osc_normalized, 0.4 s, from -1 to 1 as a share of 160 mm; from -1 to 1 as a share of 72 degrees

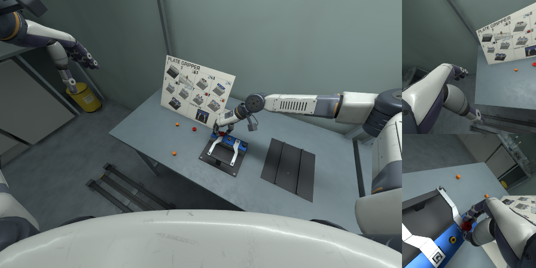R 506 -99 93, 0 0 -100, 10 99 0, 17, tips 13 29 124, 24 61 125, 7 62 125, -9 41 57, -21 41 52. L 472 336 413, 0 0 -100, -100 0 0, 96, tips 15 12 123, 21 -106 124, 4 -106 125, -13 -107 122, -28 -104 102. Camera 122 0 628, 58 1 -82, 1 -100 0

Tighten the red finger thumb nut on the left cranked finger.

[-0.003, -0.002, -0.001, 0.000, 0.000, -0.295, 0.95, 0.007, 0.000, 0.000, 0.000, 0.000, 0.000, 0.000, 0.000, 0.000, -0.001, 0.007, -0.006, 0.000, 0.000, 0.000, 0.000, 0.000, 0.000, 0.000, 0.000, 0.000, -1.00, 0.000, 0.000, 0.000, 0.000, 0.000, 0.000, 0.000, 0.000, 0.000, 0.000, 0.000, 0.000, 0.000, 0.000, 0.000]
